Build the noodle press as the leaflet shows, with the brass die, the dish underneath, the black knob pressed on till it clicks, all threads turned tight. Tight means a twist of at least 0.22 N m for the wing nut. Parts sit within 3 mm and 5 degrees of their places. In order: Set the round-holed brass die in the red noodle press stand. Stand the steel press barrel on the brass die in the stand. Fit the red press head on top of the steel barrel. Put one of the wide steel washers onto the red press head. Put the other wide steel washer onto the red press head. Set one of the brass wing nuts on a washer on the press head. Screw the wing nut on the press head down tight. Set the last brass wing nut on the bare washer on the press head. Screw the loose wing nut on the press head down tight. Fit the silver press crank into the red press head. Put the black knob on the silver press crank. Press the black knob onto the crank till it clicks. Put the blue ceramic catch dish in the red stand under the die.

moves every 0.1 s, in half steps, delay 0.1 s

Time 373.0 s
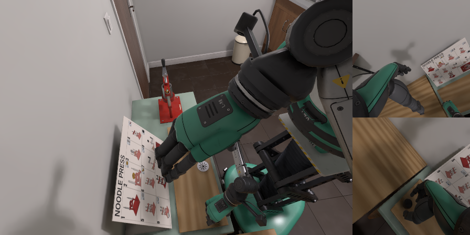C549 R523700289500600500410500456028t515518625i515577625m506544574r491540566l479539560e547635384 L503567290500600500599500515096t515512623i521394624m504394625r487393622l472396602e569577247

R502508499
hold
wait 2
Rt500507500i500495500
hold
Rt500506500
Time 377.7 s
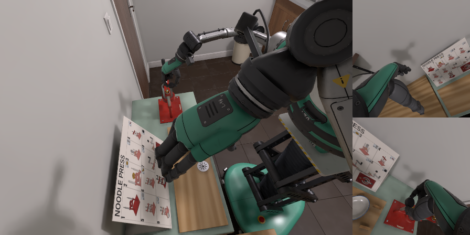C549 R482631420500600500400500498012t515529624i515568625m506545563r490543556l478541551e576597468 L503567290500600500599500515096t515512623i521394624m504394625r487393622l472396602e569577247

R466470606502508499500
R469482599500506500500
R473494586501506502500t503518495i503482495
R482508563
R490510534
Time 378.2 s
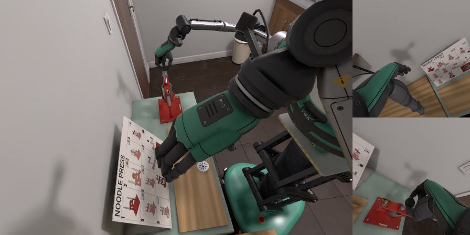C549 R474625446500600500400500504012t513529624i515568625m506545563r490543556l478541551e578596469 L503567290500600500599500515096t515512623i521394624m504394625r487393622l472396602e569577247

R497508513
R501504502500500500500
hold
Rt504518494
R500500500
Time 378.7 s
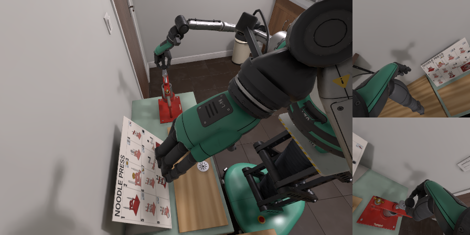C549 R473627450500600500400500505012t513529624i515567625m506545563r490543556l478541551e578597469 L503567290500600500599500515096t515512623i521394624m504394625r487393622l472396602e569577247

hold
hold
hold
R500500500
R499504498
R499508498
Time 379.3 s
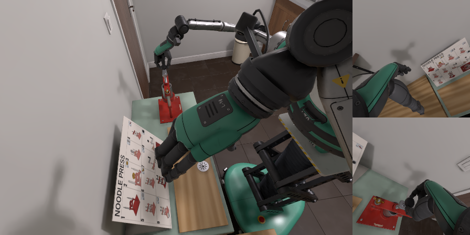C549 R473627450500600500400500505012t515529624i515568625m506545563r490543556l478541551e578597469 L503567290500600500599500515096t515512623i521394624m504394625r487393622l472396602e569577247

R501510498
R502510499
R500508500
R500508500
R499510498
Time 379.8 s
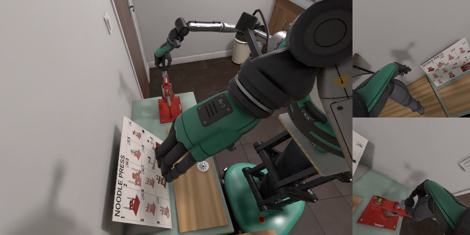C549 R473629450500600500400500505012t515529624i515568625m506545563r490543556l478541551e578597469 L503567290500600500599500515096t515512623i521394624m504394625r487393622l472396602e569577247

R499510498
R500510500
R500510500
R500512500
R500512500
